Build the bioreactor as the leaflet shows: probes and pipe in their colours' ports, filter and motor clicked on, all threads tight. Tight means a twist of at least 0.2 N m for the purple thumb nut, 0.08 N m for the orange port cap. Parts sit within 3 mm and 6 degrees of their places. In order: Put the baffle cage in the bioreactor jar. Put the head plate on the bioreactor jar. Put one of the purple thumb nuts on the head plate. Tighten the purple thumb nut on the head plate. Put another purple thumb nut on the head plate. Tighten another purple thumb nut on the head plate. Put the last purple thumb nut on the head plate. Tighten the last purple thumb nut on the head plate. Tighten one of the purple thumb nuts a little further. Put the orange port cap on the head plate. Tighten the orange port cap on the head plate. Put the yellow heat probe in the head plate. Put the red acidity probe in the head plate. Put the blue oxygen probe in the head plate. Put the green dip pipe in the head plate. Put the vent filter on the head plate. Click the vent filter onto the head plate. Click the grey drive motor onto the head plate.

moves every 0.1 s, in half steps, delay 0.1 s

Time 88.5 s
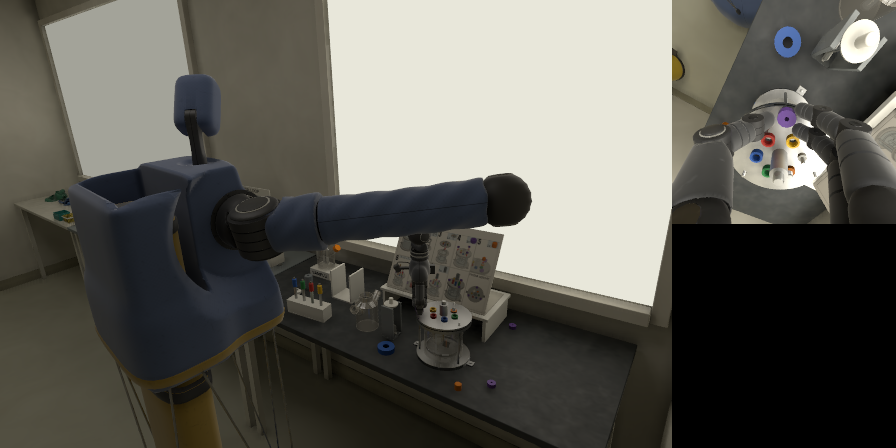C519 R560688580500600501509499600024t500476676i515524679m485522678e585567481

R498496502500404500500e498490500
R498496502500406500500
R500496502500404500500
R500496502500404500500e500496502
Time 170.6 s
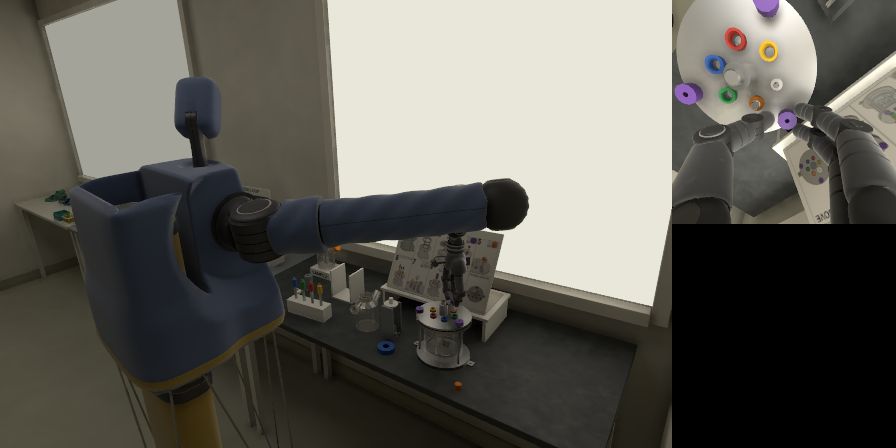C519 R592688590500600501484499599024t500476676i515523678m485523678e586571486

R498496502498404500500
R497496504500402500500m500501500
R500498502500402500500e499490508
R500496502500402500500
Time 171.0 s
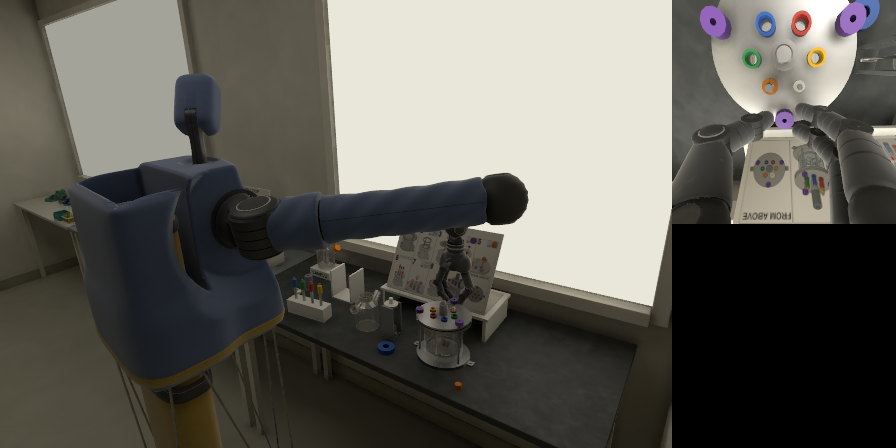C519 R592688590500600500422500563026t500475676i515523678m485523678e586569487

R498496502500402500500e499486510
R498496502500402500500
R495496503500402500500e499484508
R495496503500402500500
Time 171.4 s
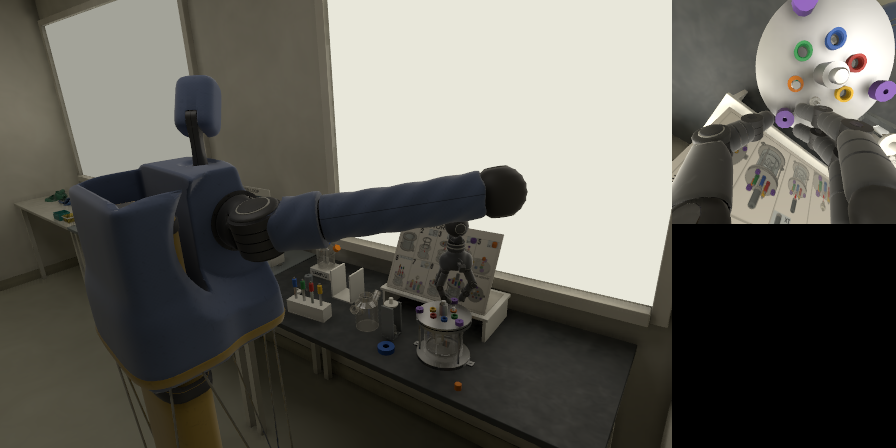C519 R592688590500600500400500495026t500475676i515523678m485524678e586565489

R495496503500400500500
R496498501500402500500e499488508
R496496501500406500500
R494496501500410500500e500498500
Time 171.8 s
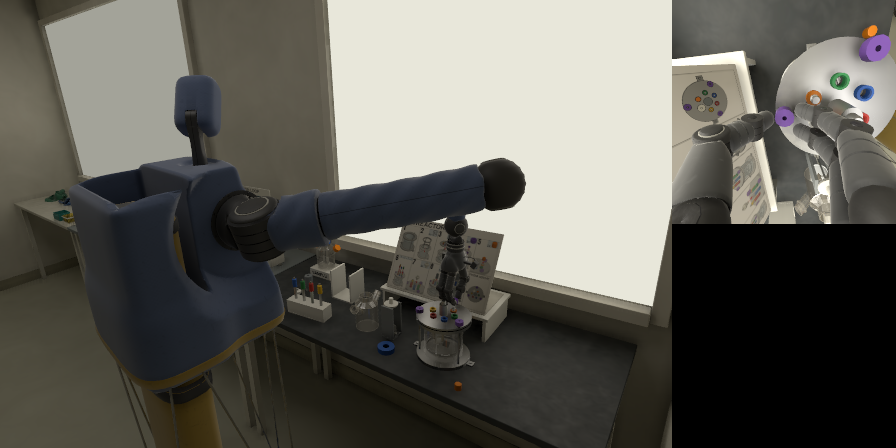C519 R592687591500600500429500429026t500475676i515523678m485524678e585561491

R494498499500412500500
R494498499500408500500
R494496501500402500500e499488508
R494496501500402500500
